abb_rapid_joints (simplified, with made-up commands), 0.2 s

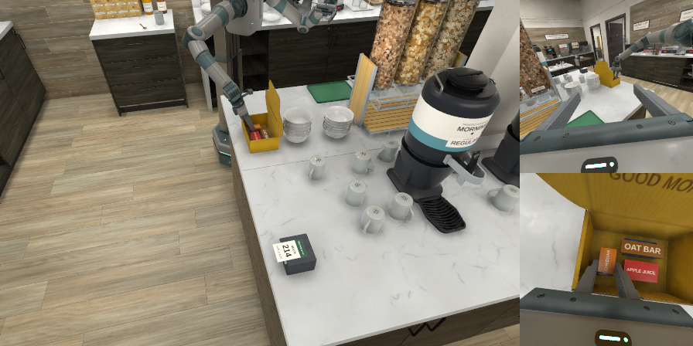R joints 30 90 -63 77 -54 47 -71, 449 -712 43, 31 26 -91, 63 -78 0, 39. L joints 35 33 -11 116 -69 76 -35, 524 100 377, 0 -98 -17, -100 0 3, 128. Torso joints 824. Base. Camera 1125 -2006 1110, -31 64 -70, 90 44 0
T_ROB_R: MoveAbsJ [30.1,90.4,-62.9,77.0,-54.5,47.2,-71.3], v10, fine, tool0;
T_ROB_R: g_MoveTo 39.3;
T_ROB_L: MoveAbsJ [35.0,33.5,-11.0,115.7,-68.5,75.6,-34.8], v10, fine, tool0;
T_ROB_L: g_MoveTo 128.0;
Set_torso [824.3];
Set_base [0.0,0.0,0.0];

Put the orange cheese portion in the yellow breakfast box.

T_ROB_R: MoveAbsJ [29.9,90.4,-63.1,77.3,-54.7,46.5,-71.3], v20, fine, tool0;
T_ROB_R: g_MoveTo 54.3;
